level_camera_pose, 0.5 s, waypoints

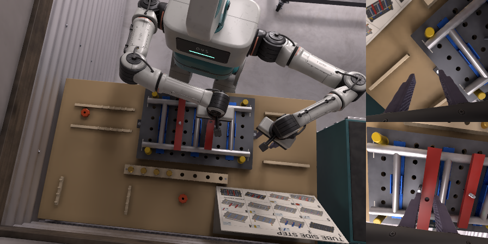R 109 1155 288, -1 100 1, -99 -1 13, 30. L 325 1159 210, 0 100 0, -79 0 61, 56. Base. Camera 2110, -1 97 24, 100 1 0
R527789322499600501401499513030 L581790303500600500421500561056 B500500500

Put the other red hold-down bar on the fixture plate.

R532791319500600500401500510001
